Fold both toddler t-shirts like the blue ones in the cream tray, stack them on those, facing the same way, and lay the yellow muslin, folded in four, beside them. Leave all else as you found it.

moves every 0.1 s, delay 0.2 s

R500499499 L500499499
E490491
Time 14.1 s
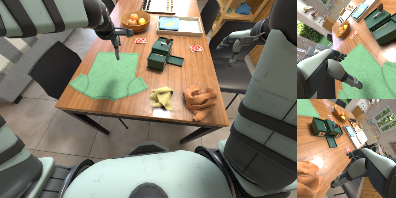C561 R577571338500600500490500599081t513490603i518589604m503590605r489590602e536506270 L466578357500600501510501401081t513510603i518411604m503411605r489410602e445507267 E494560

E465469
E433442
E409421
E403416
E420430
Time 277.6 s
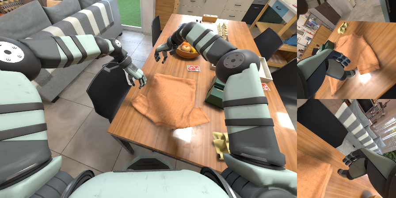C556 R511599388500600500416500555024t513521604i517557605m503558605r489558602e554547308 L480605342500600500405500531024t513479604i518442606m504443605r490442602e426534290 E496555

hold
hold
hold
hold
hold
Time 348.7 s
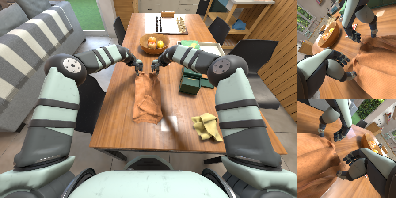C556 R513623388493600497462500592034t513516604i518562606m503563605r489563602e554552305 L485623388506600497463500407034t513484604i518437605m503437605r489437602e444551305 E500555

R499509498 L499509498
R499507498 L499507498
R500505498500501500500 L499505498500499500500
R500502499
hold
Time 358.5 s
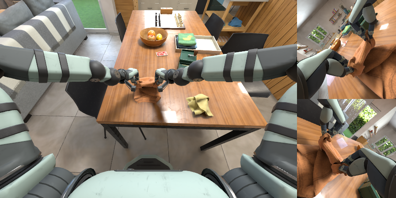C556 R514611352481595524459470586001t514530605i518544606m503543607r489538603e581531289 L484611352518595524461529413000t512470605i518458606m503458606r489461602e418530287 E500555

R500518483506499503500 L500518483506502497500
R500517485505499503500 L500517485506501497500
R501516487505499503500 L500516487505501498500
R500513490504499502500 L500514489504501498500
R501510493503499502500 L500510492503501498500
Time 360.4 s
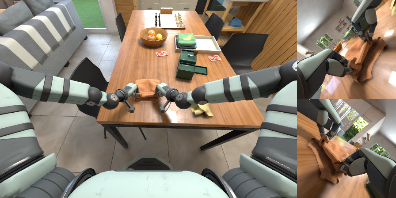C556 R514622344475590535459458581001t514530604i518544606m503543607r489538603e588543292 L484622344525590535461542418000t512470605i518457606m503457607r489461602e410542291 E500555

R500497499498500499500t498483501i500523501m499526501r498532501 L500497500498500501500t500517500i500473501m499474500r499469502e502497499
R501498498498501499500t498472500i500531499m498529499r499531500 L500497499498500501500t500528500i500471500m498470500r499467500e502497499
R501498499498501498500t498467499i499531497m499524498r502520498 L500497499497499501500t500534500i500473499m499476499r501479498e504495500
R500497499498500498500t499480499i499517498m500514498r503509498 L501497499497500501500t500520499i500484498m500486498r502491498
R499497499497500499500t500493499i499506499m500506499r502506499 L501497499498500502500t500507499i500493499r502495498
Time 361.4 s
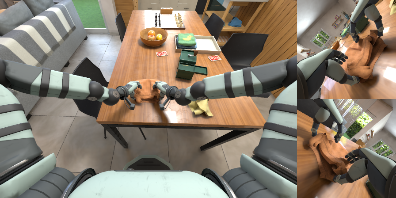C556 R514621344479594527459466584063t512501604i517577605m503577605r490576603e586538291 L484621343521594527460533415063t512499604i518423605m503423605r490424602e413537289 E500555

R500499499498500499500
hold
R500499499
hold
hold
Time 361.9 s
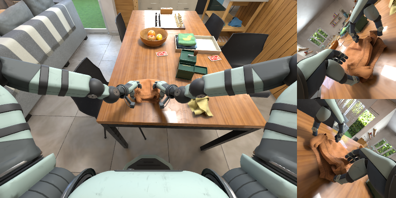C556 R514620343480595524458469585062t512502604i517577605m503577605r490576603e585536290 L484620343520595525459531414062t512498604i518423605m503424605r490423602e414536289 E500555

R499501500497500499500 L502501500497500502500
R498502501494500497500 L503502501493500504500
R498503502490499495500 L504503502490500505500
R498504502488500494500 L504504502488499505500
R497504501489500494500 L503503501488499506500
R496503501490500494500 L503502500490500505500
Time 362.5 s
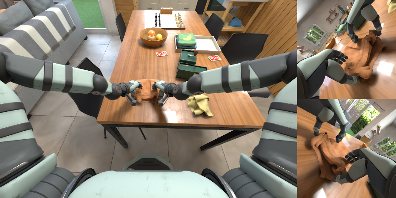C556 R513621344485598514456481588062t512502604i517577605m503577605r490576603e579533291 L485622344514598514458519411062t512498604i518423605m503424605r490423602e421533290 E500555

R497502500492500495500 L502502500492500504500
R497501499493500496500 L501502499493500503500
R498501495495500497500 L501501495494500503500
R499501489496500498500 L501500490496500503500
R500500482497500499500 L500500483497500502500
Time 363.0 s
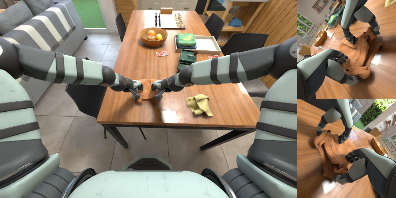C556 R512623344494600497455500590062t512502604i517577605m503577605r490576603e572531292 L486623343507600497457500410062t512498604i518423605m503424605r490423602e427531291 E500555

R501499478497500499500 L500500478498500501500
R501499476 L500499476
R501500477 L500499477499500500500
R501499478 L500499478
R500498480 L500497480
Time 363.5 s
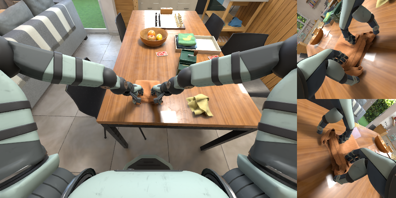C556 R512623334496600493456505589062t512502604i517577605m503577605r490576603e573528290 L486624334504600493457495410062t512498604i518423605m503424605r490423602e427527289 E500555

R500496487 L501496487
R500494494 L500494494
R500491498501500500500e504498496 L500491498501500500500e497498496
R500487499 L500487499e496496494
R500483499501501500500 L500483499502499500500e496493491
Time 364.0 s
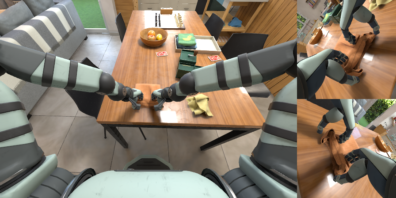C556 R512622327496600493456504590062t512502604i517577605m503577605r490576603e574526287 L486622327504600492457495410062t512498604i518423605m503424605r490423602e426525286 E500555

R501480499502502501500 L500479499502498499500
R500478499 L500478499502498499500
R500479500502501501500 L500479500502499499500
R500483500 L500483500
R500487500501501500500 L500487500501499500500
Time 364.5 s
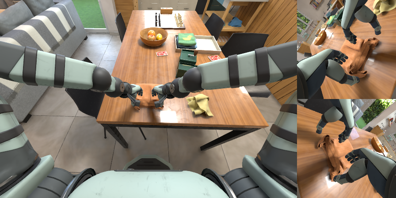C556 R512611327494600496457501590062t512502604i517577605m503577605r490576603e576520281 L486612327506600496459499409062t512498604i518423605m503424605r490423602e424520280 E500555

R500492500501501500500 L500493500
hold
hold
hold
R500500509t500505500i500495500m500497500r500498500 L499499509t500495500i500504500m500504500r500503500
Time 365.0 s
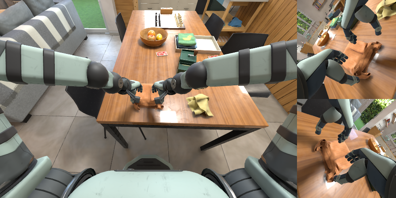C556 R512607328494600497459500591062t512502604i517577605m503577605r490576603e576519279 L486607328506600497460500408062t512498604i518423605m503424605r490423602e424518278 E500555

R501499520t500508500i500492500m500493500r500494500 L499499520t500492500i500507500m500507500r500507500
R501500531499501500500t500511500i500489500m500490500r500491500 L498500531499499500500t500489500i500510500m500510500r500510500
R501500537498502499500t500505500i500494500m500493500r500490500 L498500537498498500500t500495500i500505500m500505500r500505500
R501500538498502499500t500505500i500495500m500495500r500496500 L498499538t500495500i500505500m500505500r500505500
R500500536499502500500t500503500m500496500r500496499 L498500535499498500500t500496500i500504500m500503500r500504500
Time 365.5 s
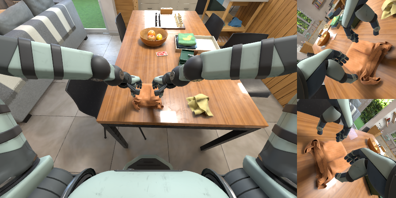C556 R513607342494600495460502592043t513511604i517567605m503568605r490567603e574522284 L485607342506600495462498408044t513489604i518432605m503432605r490432602e425521282 E500555

R500503533499502500500t500508499i500495500m500497499 L499503532499498500500t501492500i500505500
R500508530498502499500t500499500i500499500m500499500 L500508530498498501500t500500501i500501500m500501500r500501500
R500516526498502499500t500502500i500499500m500498500 L500516526498498501500t500497500i500502500m500501500r500501500
R499522522499502499500t500499500i500501500m500500501 L500522522499498501500t500502500i500499500
R499521515 L500521515499498500500i500501500
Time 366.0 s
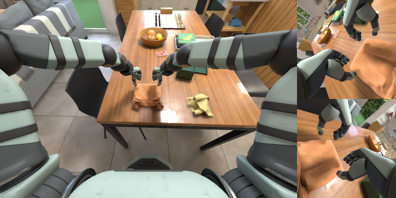C556 R513611357495600492463506593037t513514604i517563605m503565605r490564602e567528292 L485611357505600492465494407037t513485605i518436605m504435605r490435602e432528291 E500555

R499516510500501500500 L500515510t500501500i500499500
R500508504m500500499 L500508504
hold
hold
hold
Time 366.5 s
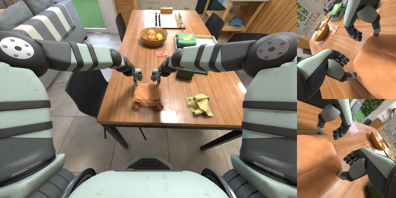C556 R513618362496600491465507593036t513515604i517564605m503564605r490564602e564534296 L485618362505599491466493406037t513485605i518435605m504436605r490436602e435533295 E500555

R500503500 L500502499i500501500
R500507500 L500506500500500501500
R501511501 L500511500
R501513501499501500500 L500513500
R501513500 L500513500
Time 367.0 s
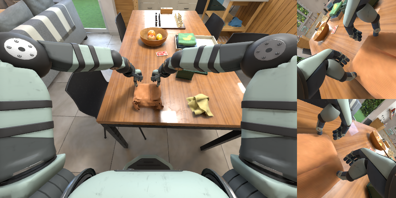C556 R513622363496600491465507593036t513515604i517564605m503564605r490564602e563535297 L485622362504600491466493406037t513485605i518436605m504436605r490436602e435534296 E500555

R500511500e500510506 L500511500
R500509500e501510506 L500509500
R500506500 L500507500
hold
Rt500500501
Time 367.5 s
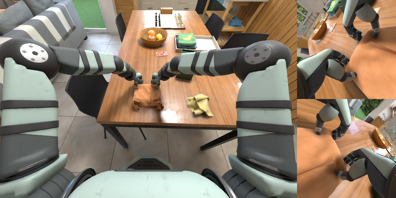C556 R513627363496599490466507594037t513515604i517564605m503564605r490564602e563540299 L485627363504600491466493406037t513485605i518436605m504436605r490436602e436538298 E500555

hold
hold
hold
hold
hold
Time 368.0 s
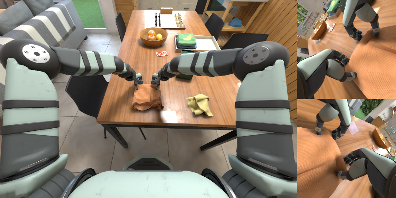C556 R513627363496599490466507594037t513515605i517564605m503564605r490564602e563540300 L485627363504600491466493406037t513485605i518436605m504436605r490436602e436538298 E500555

hold
R500501499 L500501499
R500502499 L500502499
hold
R501502499t499499499 L500501498
L500502498
R500502499 Li500499500
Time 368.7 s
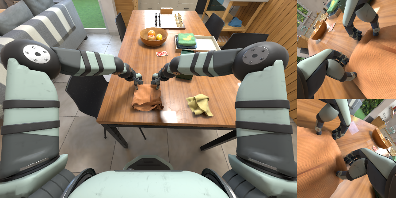C556 R513628363496599491466507594037t513514604i517564605m503564605r490564602e563540300 L485628363504600491466493406037t513485605i518436605m504436605r490436602e436538299 E500555

R500502499t499500500 L500502499
R500502499 L500502499
hold
Lt500501499
Li500501500
hold
Rt499501500i500499500m500499500 Lm500501500r500501500
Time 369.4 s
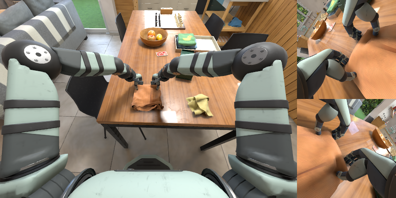C556 R513628363496599490466507594038t513514604i517564605m503564605r490564602e563540300 L485628363504600491467493406037t513486604i518436605m504436605r490436602e436539299 E500555

R501502498t500504500i500496500m500496500r500496500 Lt500497501i500505500m500504500r500505500
L500502498t500496501m500505500
R501501497t500504500i500496500m500496500r500496500 L500502497i500505500r500505500
R501502497t500504500i500496500m500496500r500496500 L499503497t500496500i500505500m500505500r500505500
Rt500504500i500496500m500496500r500496500 Lt500496500i500505500m500505500r500505500
R501503498i500496500m500496500r500496500 L499503498t500496500i500506500m500505500r500505500
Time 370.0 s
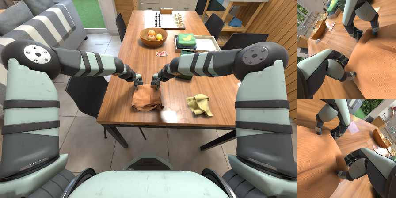C556 R513628363496599491466507594030t513517604i517559605m503559605r490560602e564540300 L484629362504600491466493406030t512483604i518440606m504441605r490442602e436539299 E500555

Rt500504500i500496500m500496500r500496500 Lt500496500i500506500m500505500r500505500
R501503498i500496500m500496500r500496500 L499503497t500495500i500507500m500505500r500505500
R501503497t499504500i500495500m500496500r500496500 Lt500495500i500507500m500505500r500505500
Rt499504500i500495500m500496500r500496500 L499503497t500495500i500508499m500506500r500505500
Rt499505500i500495500m500496500r500496500 Lt500494500i500509499m500506500r500505500
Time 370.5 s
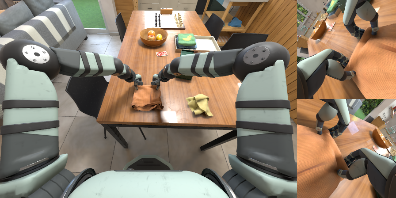C556 R513628362496599491466507594022t513519604i517554605m503553605r490554602e564540300 L484629362504600491467493406021t512480605i518447606m504447606r490449602e435538299 E500555

R501503498i500494499m500496500r500496500 L499503497t500493500i500509499m500506500r500506500
R501503497t500506500i500493499m500496500r500496500 Lt500498499m500506499r500506500
R501503497t500506500i500493499m500495500r500496500 L499503497t500498499i500503499m500507499r500506500
Rt500506500m500495500r500496500 Lm500507499r500506500
Rt500501500i500493500m500495500r500496500 Lm500507499
